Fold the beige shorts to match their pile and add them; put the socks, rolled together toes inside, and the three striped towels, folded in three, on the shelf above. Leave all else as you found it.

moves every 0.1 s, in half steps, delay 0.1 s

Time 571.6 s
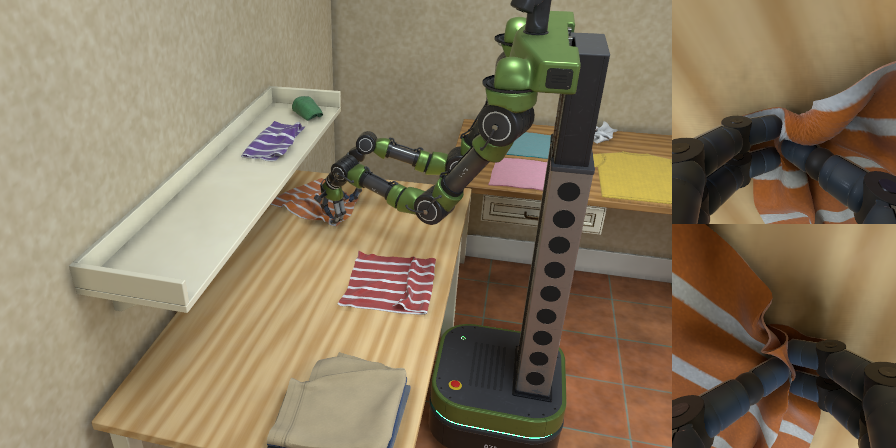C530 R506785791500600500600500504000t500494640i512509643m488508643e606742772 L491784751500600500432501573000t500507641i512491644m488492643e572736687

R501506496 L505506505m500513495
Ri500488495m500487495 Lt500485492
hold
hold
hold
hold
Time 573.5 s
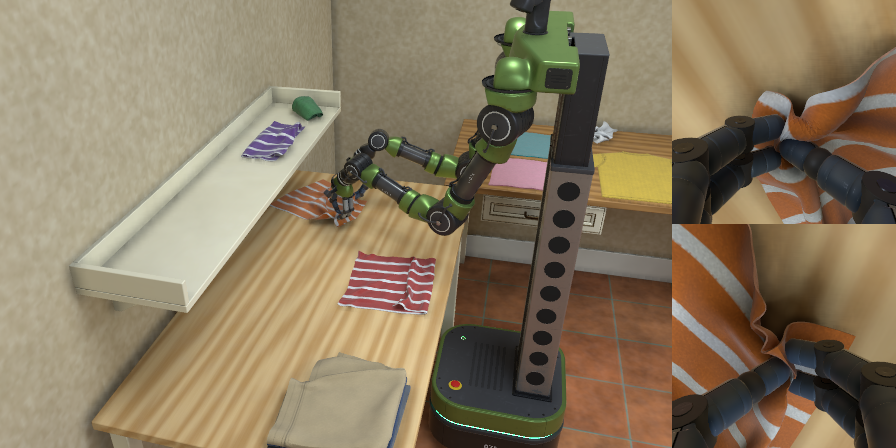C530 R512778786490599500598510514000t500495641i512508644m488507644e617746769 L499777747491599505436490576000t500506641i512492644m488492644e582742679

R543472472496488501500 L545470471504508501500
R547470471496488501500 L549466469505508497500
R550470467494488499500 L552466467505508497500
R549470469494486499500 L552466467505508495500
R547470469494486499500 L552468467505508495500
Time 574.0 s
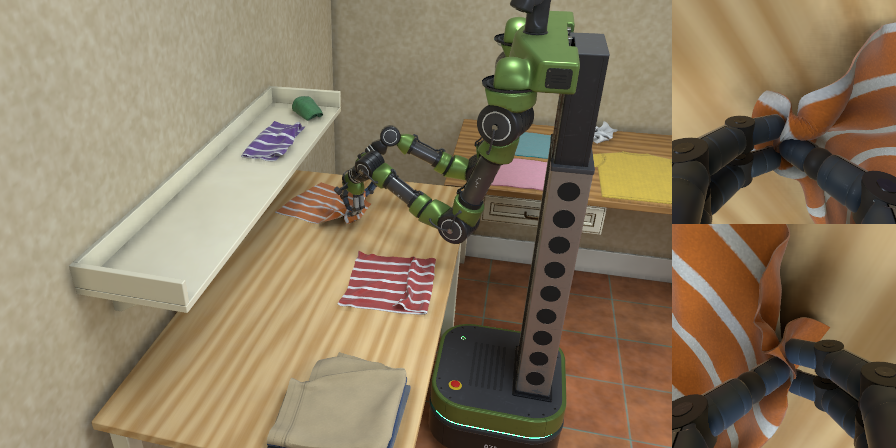C530 R522772779487599496596513524000t500495641i512508644m488507644e626748767 L510770740491599510440487579000t500506641i512492644m488492644e591746672

R547470469494486499500 L551466469505508495500
R549472469492488499500 L552466467505510495500
R549472469492486497500t500516492 L552466467505510495500
R549474471493486495500 L551468469505510493500
R547472471491486495500i500486494 L551470469503510490500
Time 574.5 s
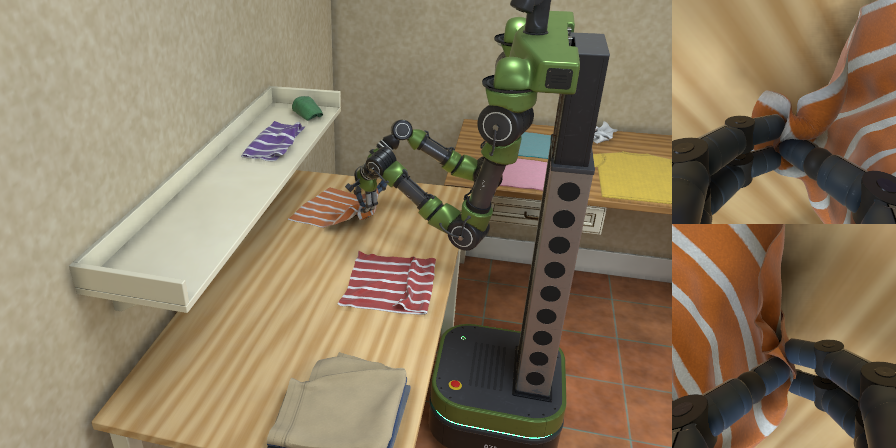C530 R533765772489599490593514533000t500495642i512508644m488507645e632749766 L521762733496599515445485583000t500506641i512492644m488492644e597748666

R547474471491486495500t500516491m500485493 L549470469504510488500
R549474471491486495500i500485493 L550470467504512488500
R549474471491486495500 L550470467504512488500
R549472471491484495500 L552470467503512490500
R549474471491484493500 L554470468503510490500
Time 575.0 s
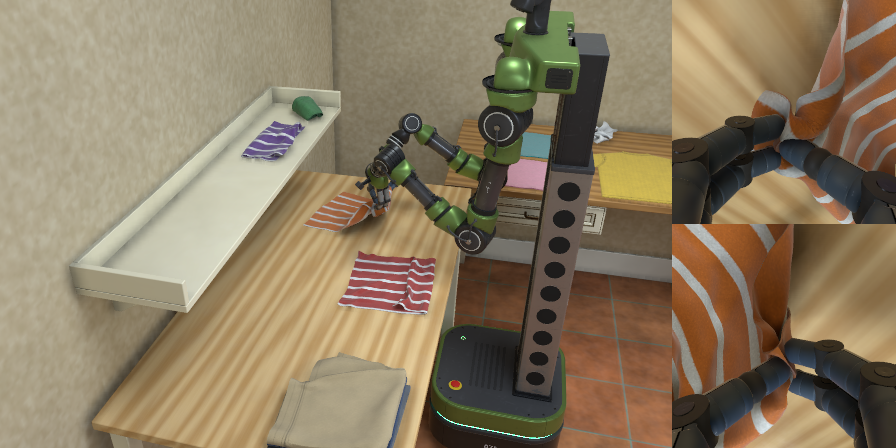C530 R543759765494598482590513543000t500495642i512508645m488507645e636750765 L532756727505598518452487586000t500506641i512492644m488492644e601749663

R556474468493486493500 L556470466503510490500
R560472465493488493500 L562470465502510488500
R564472463493488493500 L566472464502510488500
R566472464493488493500 L566472464502510488500
R568472464493488493500 L566472464502510490500
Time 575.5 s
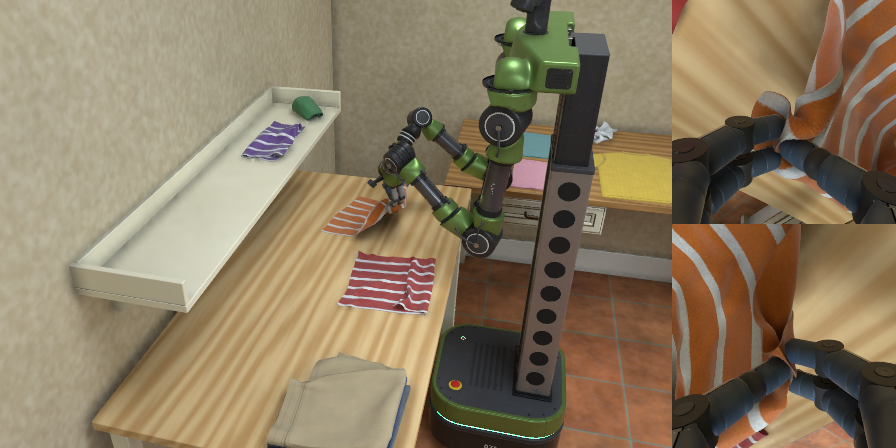C530 R556754758501597477585511551000t500495642i512508645m488507645e641750763 L545749719514597520457488590000t500506641i512492644m488492644e607750660

R564474465493488493500 L562474465500510490500
R544482476 L544482474
R522490489497496495500 L522492487501504496500
R507496497 L507498497500502498500
hold
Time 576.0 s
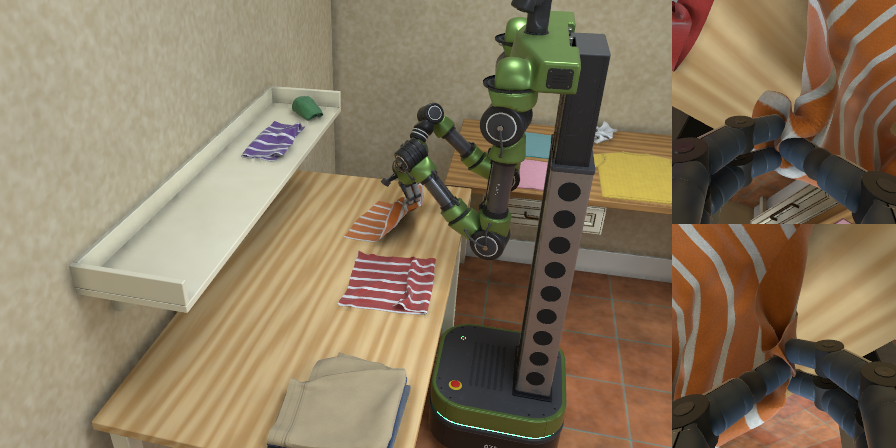C530 R566749752506596474582510556000t500495642i512508645m488507645e644750763 L555745713519596519461489592000t500506641i512492644m488492644e610750658

hold
hold
hold
hold
R504500499 L502500500
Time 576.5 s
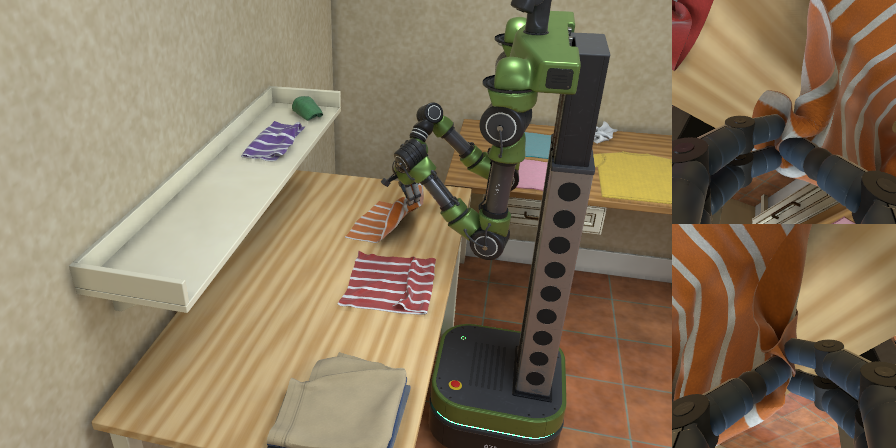C530 R566749752507596473582510556000t500495642i512508645m488507645e644750763 L555745713520596519462490592000t500506641i512492644m488492644e610750658

hold
hold
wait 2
R502498500 L502498500
R502492500e498494500 L502492500e498494500
R500480500e498482500 L502482500e498482500
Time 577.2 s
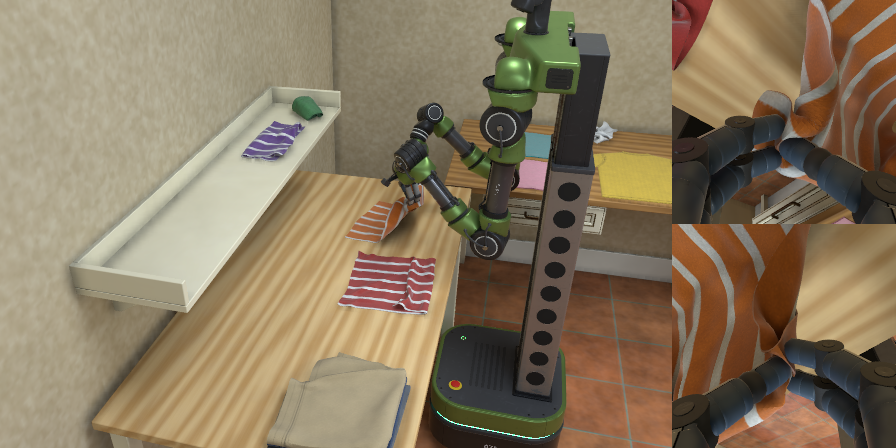C530 R567749752507596473582510556000t500495642i512508645m488507645e644749763 L555745714520596519462490592000t500506641i512492644m488492644e609750658

R500468500e500468500 L502468500e500468500
R502456498e500456500 L502456500e500456500
R502444498e496450501 L502444498e495450503
R502438498e491448503 L502436498e491448505
R502438500e491450503 L502438498e491448505
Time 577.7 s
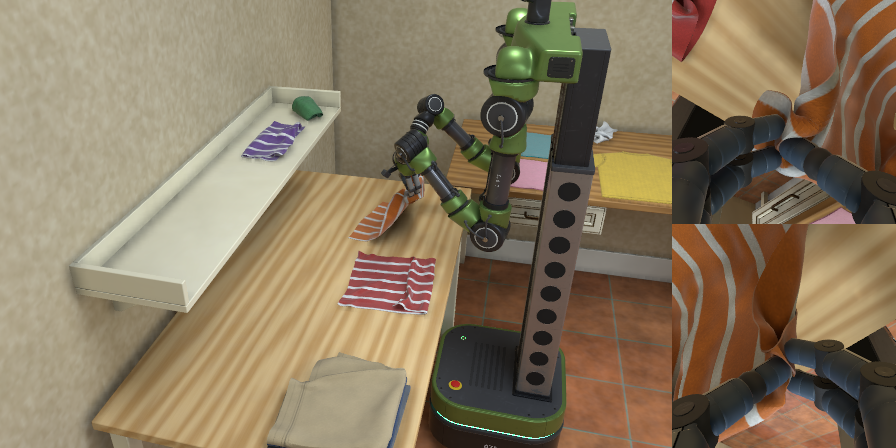C530 R567739752507596473582510556000t500495642i512508645m488507645e643740763 L555735714520596519462490592000t500506641i512492644m488492644e609740658

R502444500e494450501 L502444500e493450503
R502450500e500452500 L502450500e498450500
R502450498e500450500 L502450500e500450500
R502450498e500450500 L502450498e500450500
R502450498e500450500 L502452498e500450500
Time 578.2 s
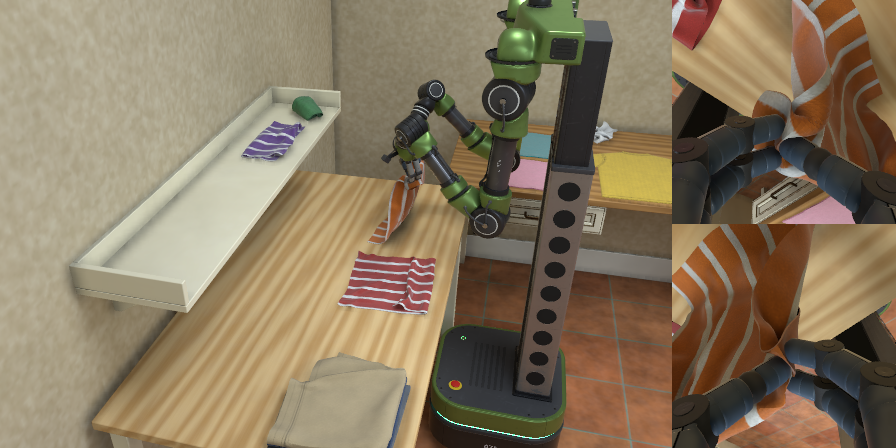C530 R567728752507596473582510556000t500495642i512508645m488507645e643731763 L555724714520596519462489592000t500506641i512492644m488492644e608731659

R502450500e500450500 L502450498e500450500
R502450500e500450500 L502450498e500450500
R502450500e500450500 L502448500e500450500
R502450500e500450500 L502450500e500450500
R502450498e500450500 L502450500e500450500
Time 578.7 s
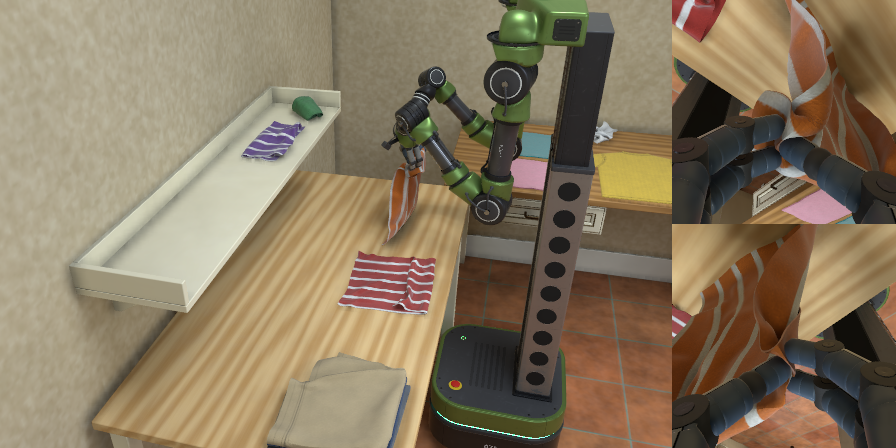C530 R567716752507596473582510556000t500495642i512508645m488507645e643718763 L555712714520596519462489592000t500506641i512492644m488492644e608718659

R502450498e500450500 L502450498e500450500
R502450498e500450500 L502450498e500450500
R502450500e500450500 L502450498e500450500
R502454500e502450500 L502454498e502450498
R502462500e509450497 L502462500e509450495
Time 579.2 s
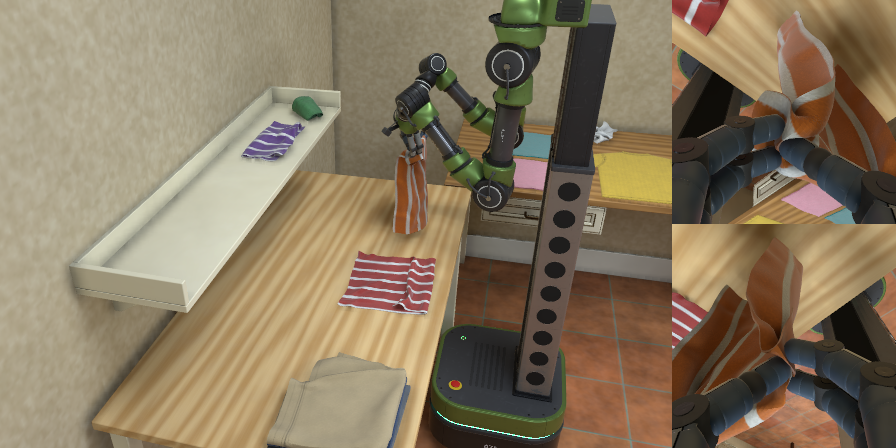C530 R567706752507596473582510556000t500495642i512508645m488507645e643709763 L555702714520596519462490592000t500506641i512492644m488492644e608709659

R502474498e509464497 L502476500e509464495
R502488498
hold
hold
hold
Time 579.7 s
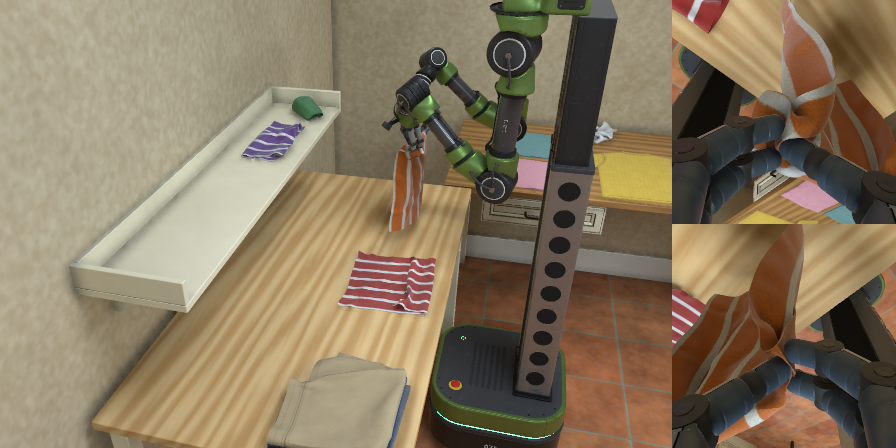C530 R567702752507596473582510556000t500495642i512508645m488507645e644702763 L555698714520596519462490592000t500506641i512492644m488492644e610702658

hold
hold
hold
hold
hold
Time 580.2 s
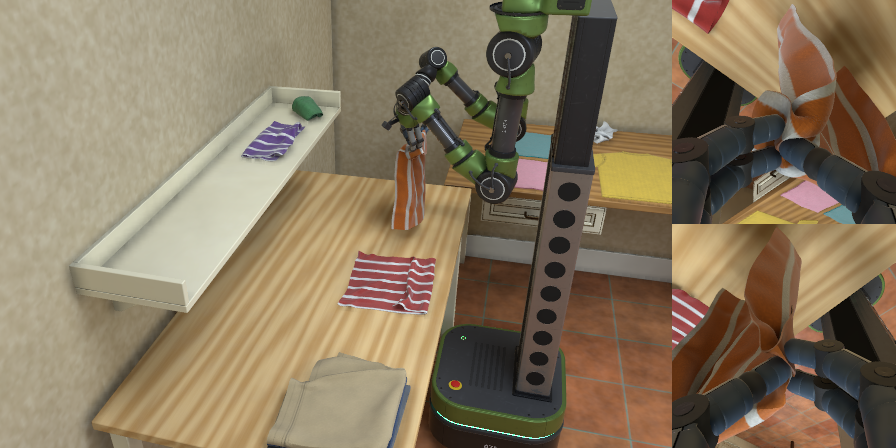C530 R567702752507596473582510556000t500495642i512508645m488507645e644702763 L555698714520596519462490592000t500506641i512492644m488492644e610702658

hold
hold
hold
hold
hold
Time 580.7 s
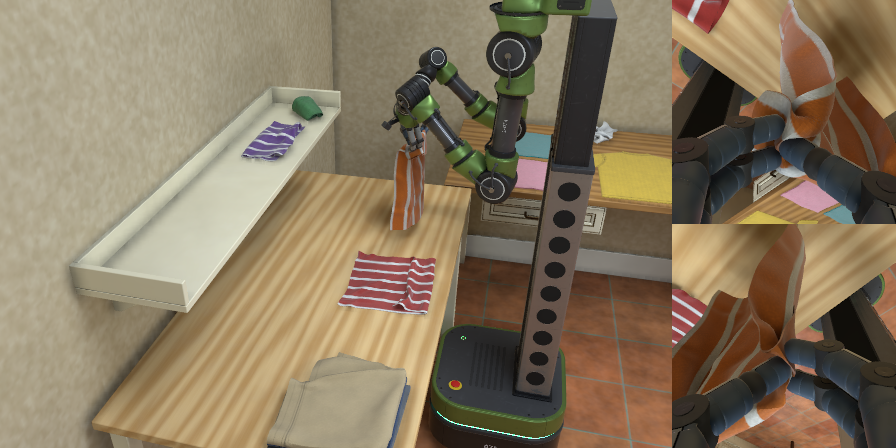C530 R567702752507596473582510556000t500495642i512508645m488507645e644702763 L555698714520596519462490592000t500506641i512492644m488492644e610702658

R507510505 L508510503
R511522510502500502500 L511520508498498502500
R514530512504500503500 L515530510497496504500
R516530513504502503500 L516530513497496504500
R516530513504502503500 L516532513497496504500
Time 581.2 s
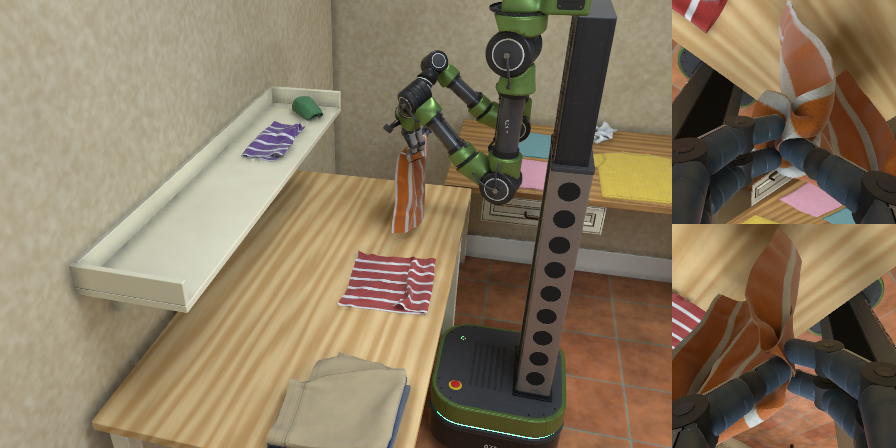C530 R568706754506596474582510556000t500495642i512508645m488507645e648702762 L557702715519597518461490591000t500506641i512492644m488492644e613702656

R516532513504502503500 L516532513
R514532512504502503500 L514532512497498504500
R512530512504502503500 L512530512497496504500
R503522509506504503500 L503522509497496506500
R493516505506504501500 L493514503497494506500
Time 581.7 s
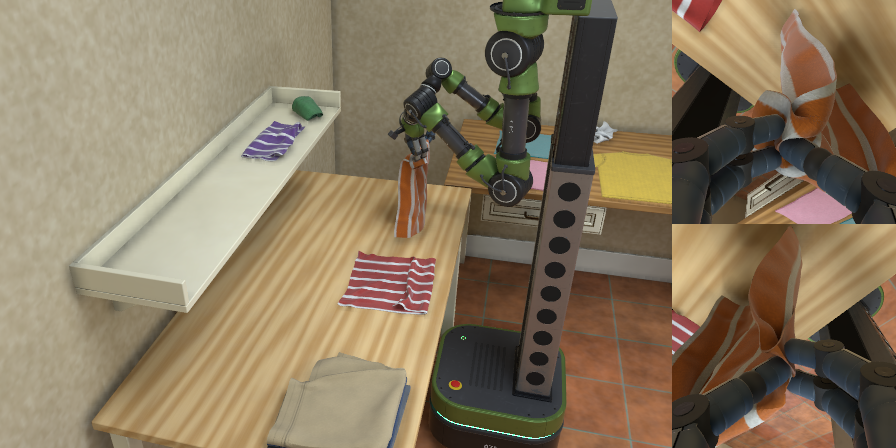C530 R571713757504597476583510555000t500495642i512508645m488507645e656701759 L559709718516597517459491591000t500506641i512492644m488492644e618702652

R484510502506506501500 L484508502497494506500
R480508501506506503500 L482508501497492504500
R480506501506506503500 L480508501497492504500
R482506499506506503500 L482508501497494506500
R482508499506508503500 L482508501497494506500
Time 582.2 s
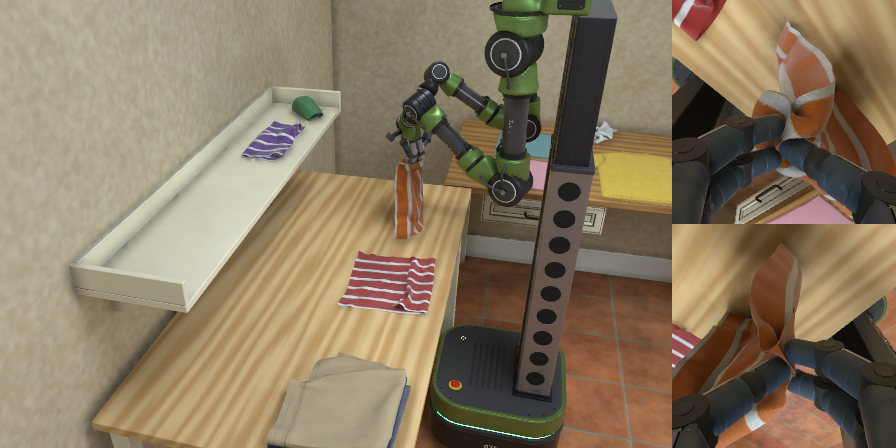C530 R567715758502598481585508552000t500495642i512508645m488507645e656701760 L555711719512598515454492589000t500506641i512492644m488492644e618702652

R482508499506508503500 L482508501497494506500
R482508499506508503500 L484506502495492505500
R482506501506506503500 L482506501495492505500
R482508499506506503500 L482508501497494506500
R480508501506506503500 L480510501497494506500
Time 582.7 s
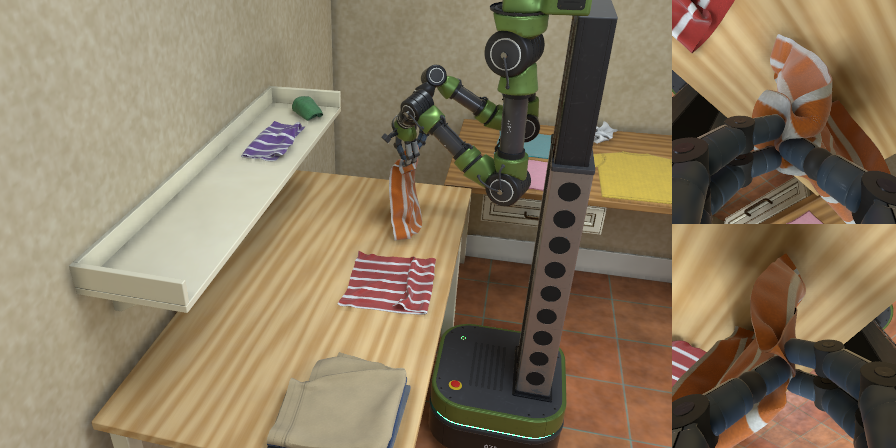C530 R562717758499599485588508547000t500495642i512508645m488507645e655701761 L551713719507599512450493586000t500506641i512492644m488492644e617702653

R480510501506506503500 L480510501497494506500
R480508501506506503500 L480508501497494506500
R480510499506506503500 L482508501497494506500
R482510501506506503500 L482508501497494506500
R482510501506506503500 L482510501497494506500
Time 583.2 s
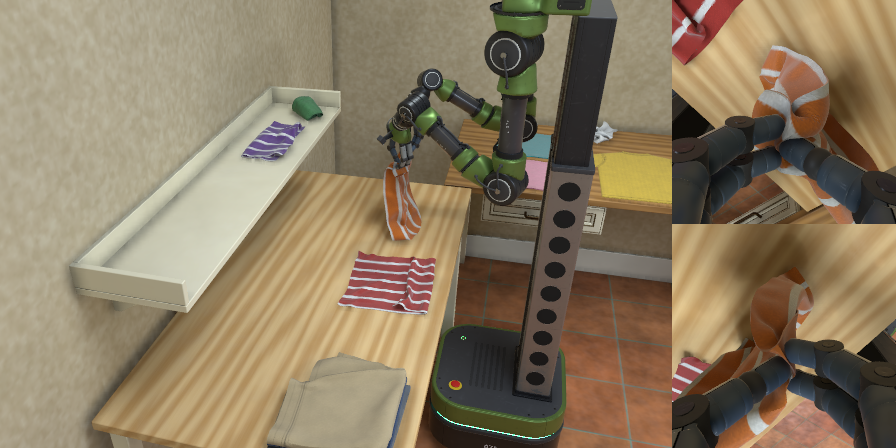C530 R557720758497599489590507543000t500495642i512508645m488507645e652702762 L546716719503599510446493584000t500506641i512492644m488492644e615702654

R482508501506506503500 L480510501497494506500
R480508501506506503500 L480510501497494506500i500514494
R480508501506506503500 L482508501497494506500
L488504500
hold
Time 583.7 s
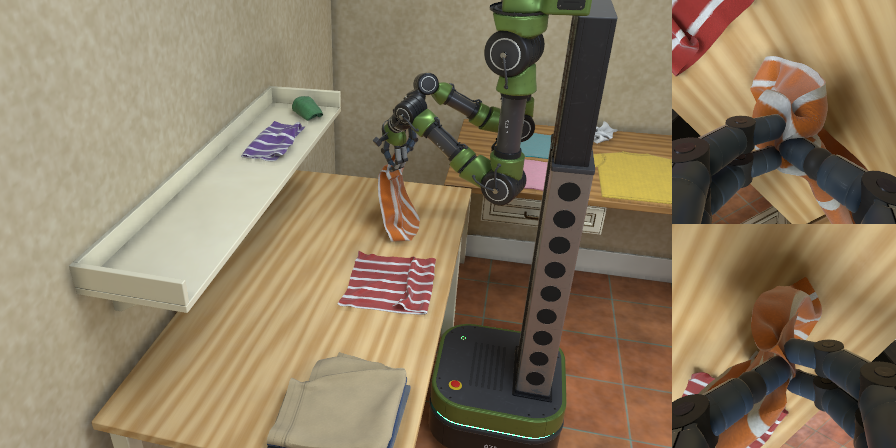C530 R552722759495600494592507539000t500495642i512508645m488507645e650702762 L541718720499600508443493582000t500506641i512493645m488492644e614702655

hold
R502500498
hold
hold
hold
hold
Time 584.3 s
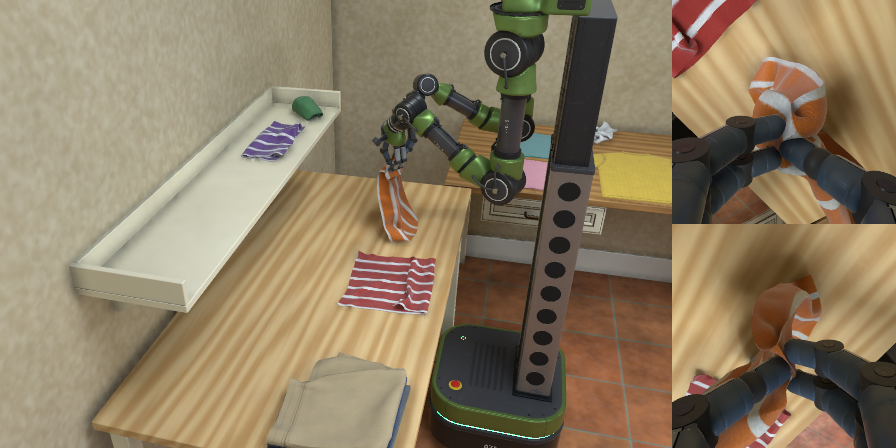C530 R552722759495600494592507539000t500495642i512508645m488507645e650702763 L540718720498600508443493582000t500506641i512493645m488492644e614702655

R502498500
hold
hold
R504492501502504498500 L506490501500502498500
R508488501502508498500 L510482502
R510482502503510496500 L512474504502502498500
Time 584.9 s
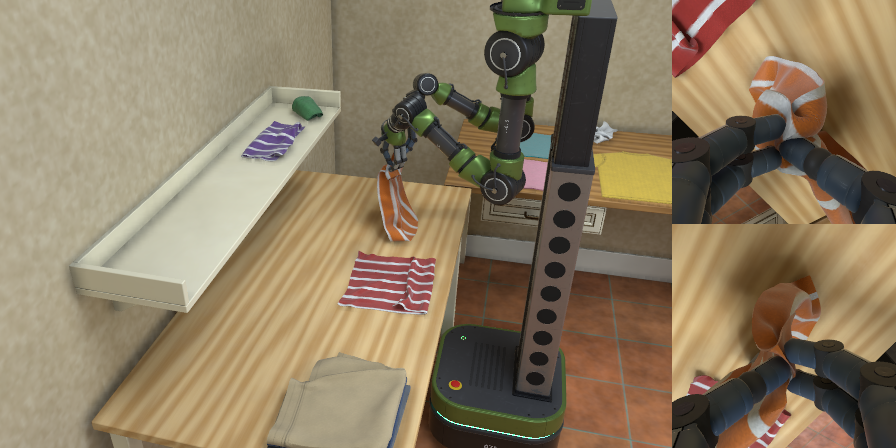C530 R552721759495600495593507537000t500495642i512508645m488507645e650702763 L541717720499600508443493582000t500506641i512493645m488492644e613702656

R510482503503510496500 L514472504502504498500
R510480503503510496500 L514472504502504498500
R510482503503510496500 L514472504501504496500
R510482502503510496500 L512472504
R510482502504510499500 L512472504503502496500
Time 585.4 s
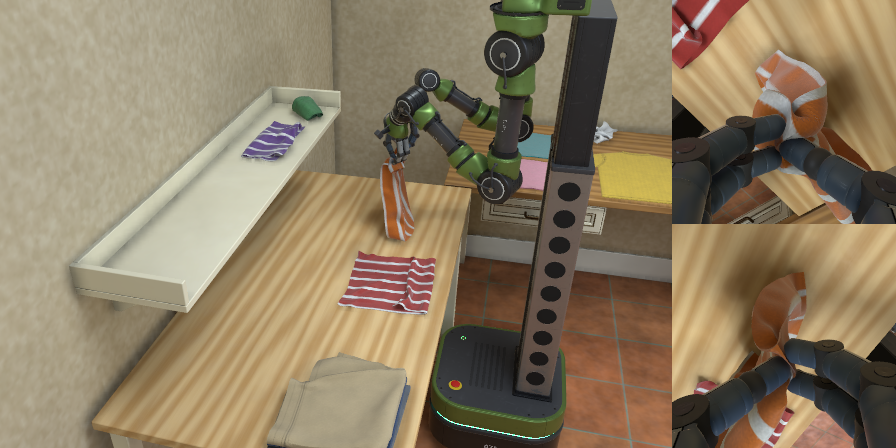C530 R554718760498600497595503530000t500495642i512508645m488507645e649702763 L543711721501600509445493583000t500506641i512493645m488492644e611702657

R510482503504510499500 L512472504502504498500
R510482503505510497500 L514474502503504496500
R510480503503510496500 L514472504502504498500
R508482501503510496500 L512474504502502498500
R506488501 L508482503502502498500
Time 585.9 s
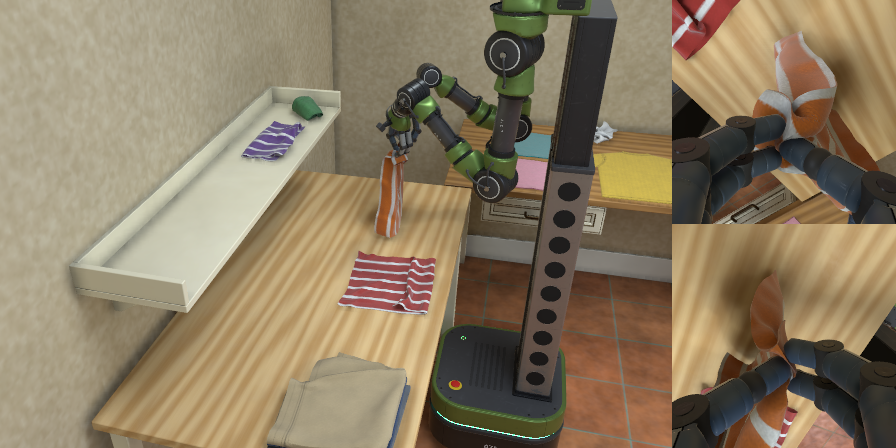C530 R555714761499600499597501523000t500495642i512508645m488507645e648702763 L546706722503599511447492584000t500506641i512493645m488492644e609702659

L506490501
hold
hold
hold
hold
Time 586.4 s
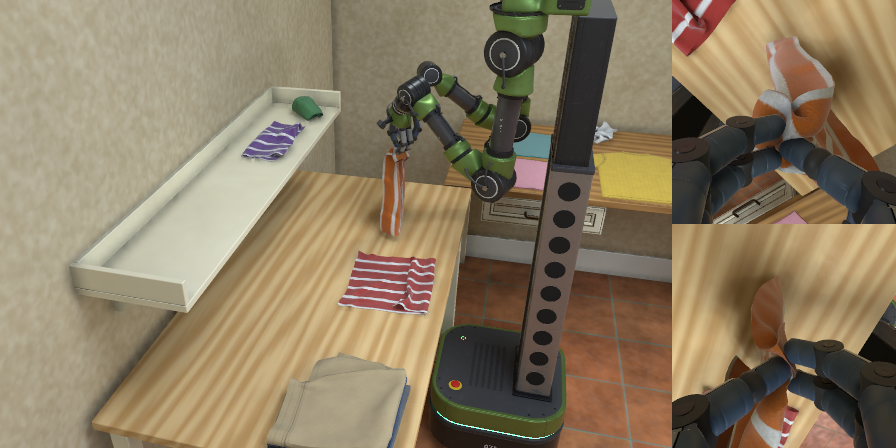C530 R556713761500600500598500521000t500495642i512508645m488507645e647702763 L546704722504599512447492585000t500506641i512493645m488492644e608702659

hold
hold
hold
hold
hold
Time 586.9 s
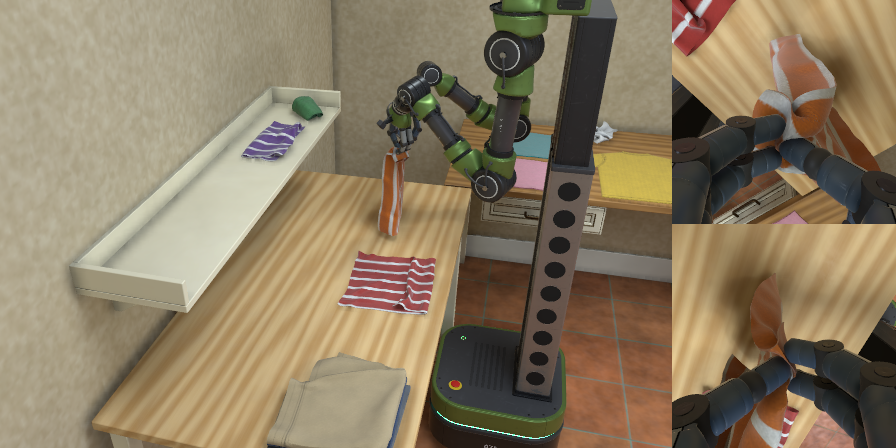C530 R556713761500600500598500521000t500495642i512508645m488507645e647702763 L546704722504599512447492585000t500506641i512493645m488492644e608702659

hold
hold
hold
hold
hold
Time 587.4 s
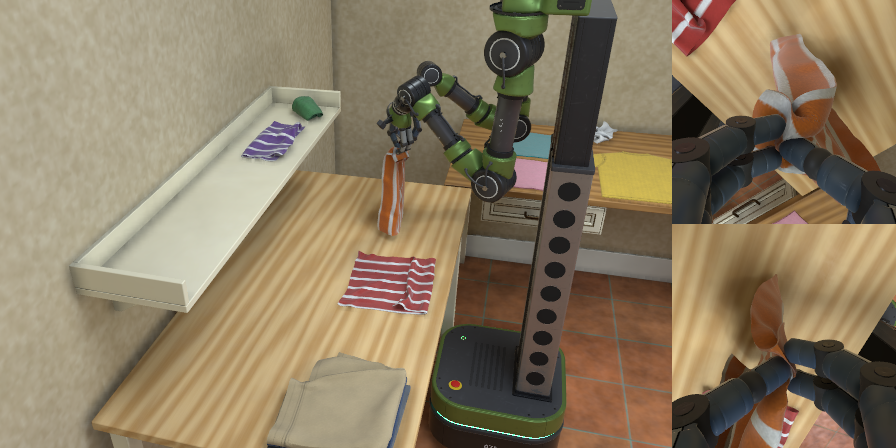C530 R556713761500600500598500521000t500495642i512508645m488507645e647702763 L546704722504599512447492585000t500506641i512493645m488492644e608702659

hold
hold
hold
hold
hold
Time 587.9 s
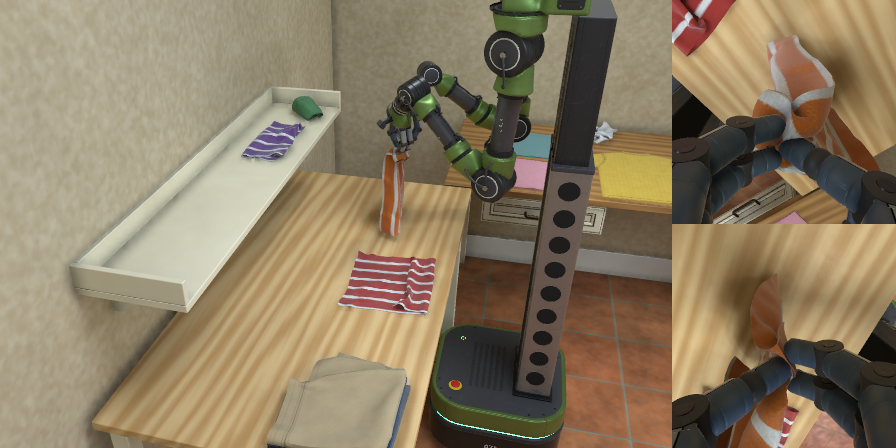C530 R556713761500600500598500521000t500495642i512508645m488507645e647702763 L546704722504599512447492585000t500506641i512493645m488492644e608702659

hold
hold
hold
hold
hold
hold
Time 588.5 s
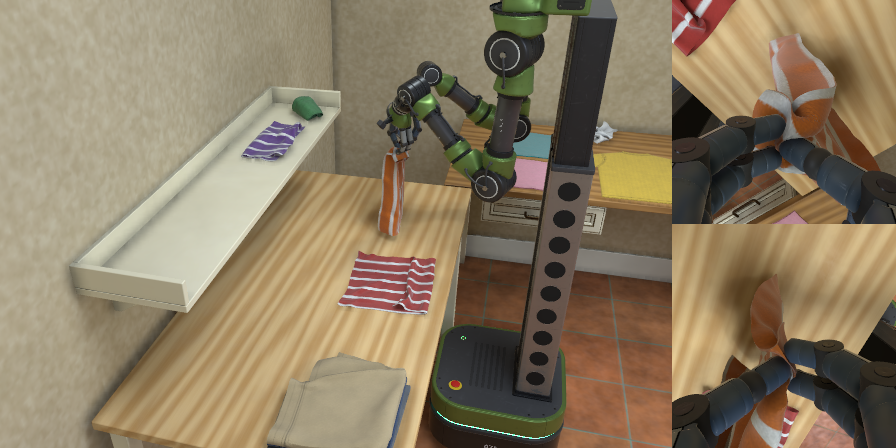C530 R556713761500600500598500521000t500495642i512508645m488507645e647702763 L546704722504599512447492585000t500506641i512493645m488492644e608702659

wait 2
R500500502 L500504500498498502500
R495500503 L498508502498496502500
R493502503 L496510501498494502500
R491502503 L496512501498494502500
R491502503 L496512501496494501500
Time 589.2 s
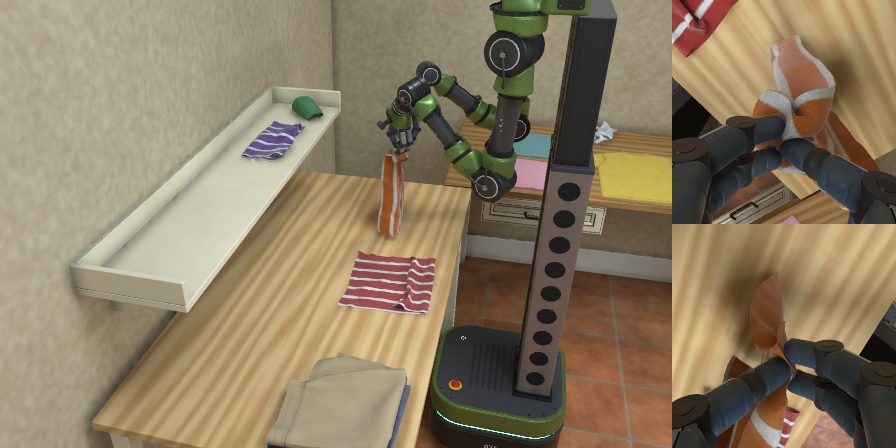C530 R555713762500600500598500521000t500495642i512508645m488507645e646702763 L545705723503599510445493583000t500506641i512493645m488492644e608702659

R491502503 L496512501496494499500
R491502503 L494510501496494501500
R491502503 L495510503498494502500
R491502503 L495512503498494502500
R493502503 L498512502498494500500
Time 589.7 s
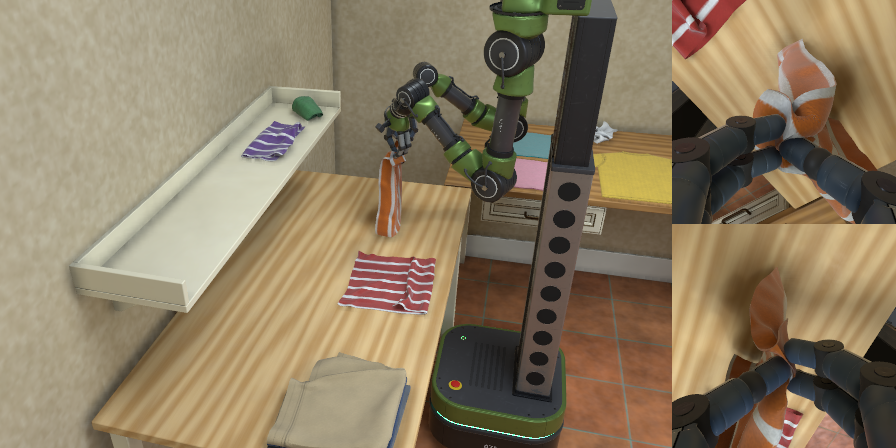C530 R552714762500600500598500521000t500495642i512508645m488507645e644702763 L544708723502600508441495581000t500506641i512493645m488492644e608702659

L498508500
hold
hold
L502498500500500502500
hold
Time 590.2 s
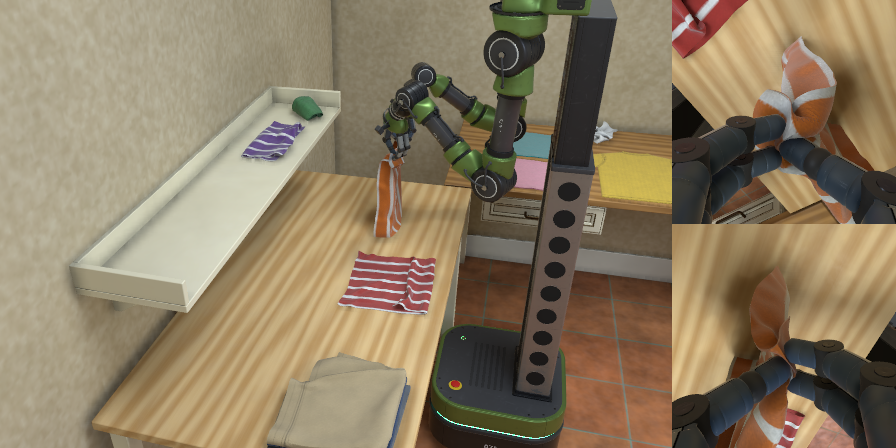C530 R551715763500600500598500521000t500495642i512508645m488507645e643702763 L543710723502600507440496580000t500506641i512493645m488492644e608702660

hold
L502498498
hold
hold
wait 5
R496502501 L495504503
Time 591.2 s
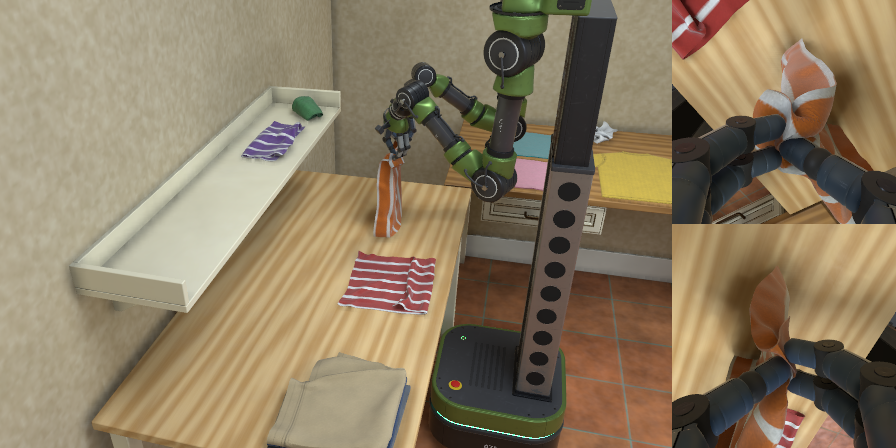C530 R551715763500600500598500521000t500495642i512508645m488507645e643702763 L543709723501600507440495580000t500506641i512493645m488492644e608702659

R491506505500502502500 L489508506500502502500
R489510508 L485512508500504502500
R489510508502502502500 L482512509
R489510508502502502500 L482512509500504502500
R489510508 L484512510
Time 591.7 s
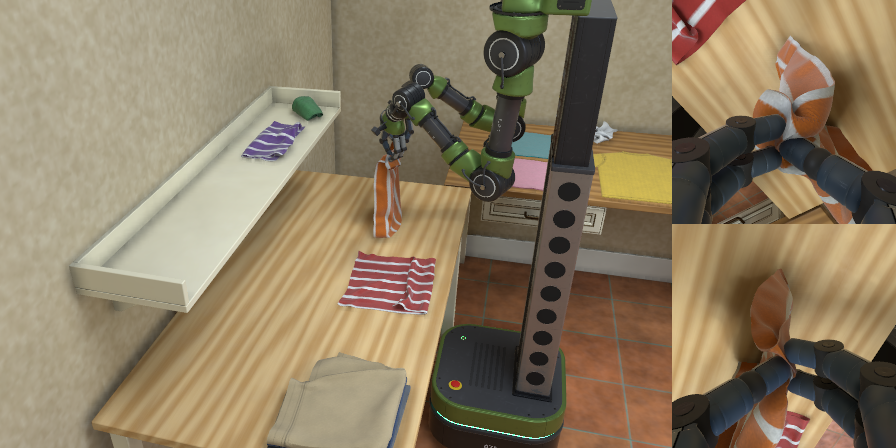C530 R549716764499600500598501520000t500495642i512508645m488507645e642702763 L540712725501600506441495581000t500506641i512493645m488492644e607702660

R489510508501502504500 L485512508499504504500
R487510506 L485512508
R489510506 L485512508499504504500
R489510506 L482512509
R487512508500502502500 L482514509
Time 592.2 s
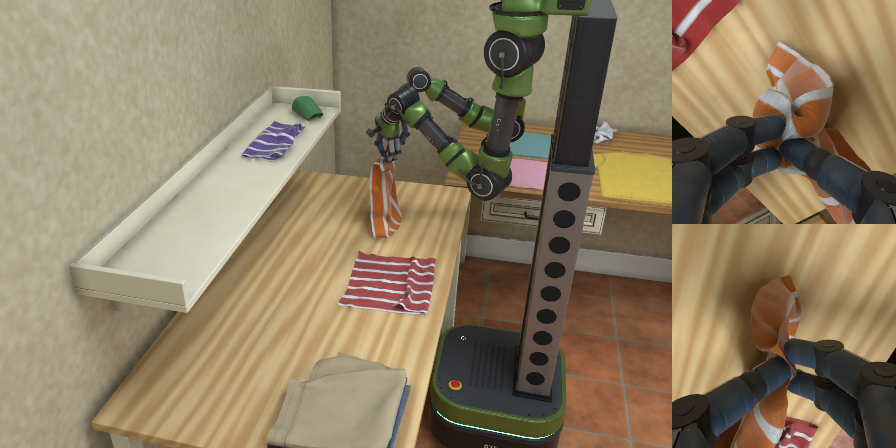C530 R546719766497600501598503519000t500495642i512508645m488507645e642702763 L536715727499600506444494583000t500506641i512493645m488492644e605702662

R487514508 L482514509500500502500
R485514508502502502500 L483516507
R485516508502502502500 L485516508
R485516508 L485516508500498502500
R487516508500502502500 L483516507
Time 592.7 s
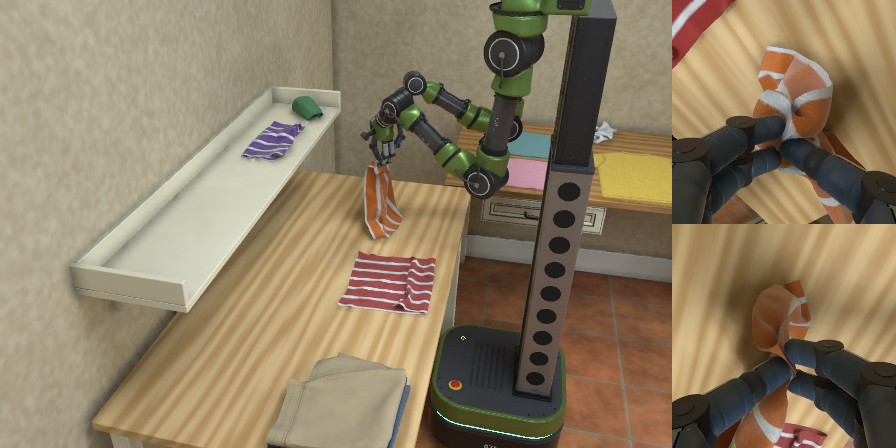C530 R542722768496600501598503518000t500495642i512508645m488507645e640702763 L532718729498600505444494583000t500506641i512493645m488492644e604702663

R485516508 L483516507
R485516508500502502500 L483516507500500502500
R485516506 L483516507
R487514506 L483516507500498502500
R487516508502502502500 L483516507
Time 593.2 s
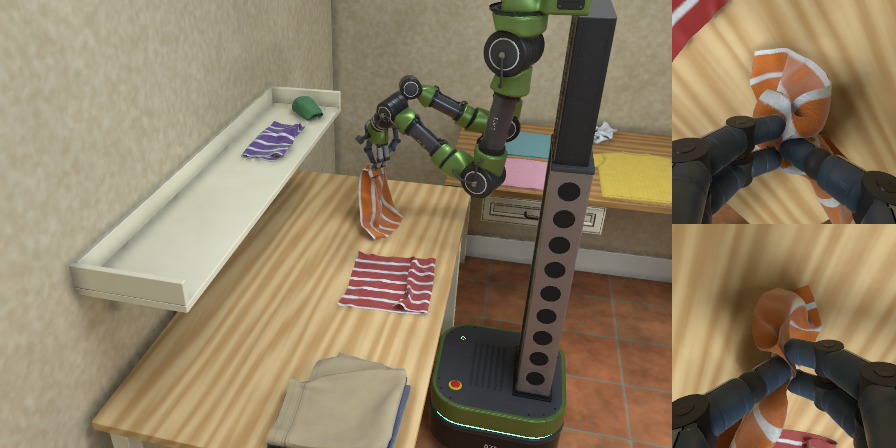C530 R538727770496600501599504516000t500495642i512508645m488507645e638702764 L527723731497600505443494582000t500506641i512493645m488492644e601701665

R487514508 L485514508
R491510505 L489510504500500502500
L496504501
hold
hold
